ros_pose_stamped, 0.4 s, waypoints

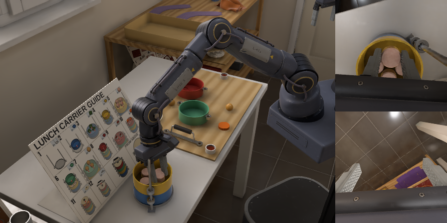R 403 -305 279, 0 0 -100, 0 100 0, 110. L 48 738 105, -19 -5 -98, -24 97 0, 34. Base. Camera -680 1099 918, 72 -39 -58, -48 -88 -1
right_pose: {position: {x: 0.4027, y: -0.3050, z: 0.2787}, orientation: {x: 0.000, y: -1.000, z: 0.000, w: 0.001}}
right_gripper: {position: 0.1100}
left_pose: {position: {x: 0.0481, y: 0.7382, z: 0.1052}, orientation: {x: 0.121, y: -0.988, z: 0.012, w: 0.099}}
left_gripper: {position: 0.0338}
base: {forward: 0.0000, left: 0.0000, turn_left: 0.000}

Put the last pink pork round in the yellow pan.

right_pose: {position: {x: 0.4026, y: -0.3050, z: 0.2787}, orientation: {x: 0.000, y: -1.000, z: 0.000, w: 0.001}}
left_pose: {position: {x: 0.0479, y: 0.7382, z: 0.0743}, orientation: {x: 0.121, y: -0.988, z: 0.011, w: 0.098}}
left_gripper: {position: 0.0297}
base: {forward: 0.0000, left: -0.0001, turn_left: 0.000}
